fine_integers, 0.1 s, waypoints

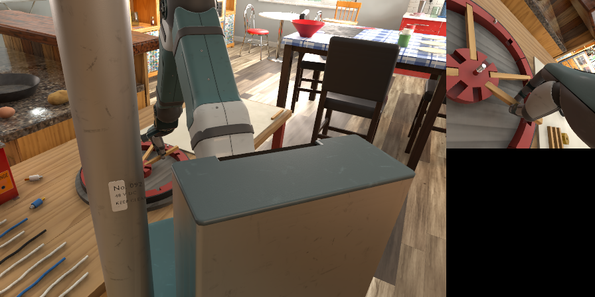R 619 7 55, 3 -17 -99, 97 22 -1, 0, tips 15 36 124, 16 57 125, 7 45 63. Base. Camera -325 177 617, 80 -34 -49, -36 -93 5
61913,673,5542,18740,23541,-1686,42,1529,3557,12439,1598,5666,12520,685,4532,6289,0,0,0

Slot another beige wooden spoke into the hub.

61934,637,4988,18722,23560,-1653,0,1706,5172,11863,1911,4123,11978,683,4530,6270,74,0,7
